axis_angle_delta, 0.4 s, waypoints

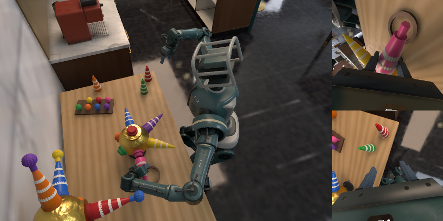R 337 -344 270, 25 -1 -97, -56 -82 -14, 66. L 375 372 128, -17 -66 -73, 78 37 -51, 46. Base. Camera 179 838 1334, 8 -58 -81, -99 -12 -1

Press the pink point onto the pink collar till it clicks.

left position: 0.9 -1.8 -0.1; gripper: 4.3
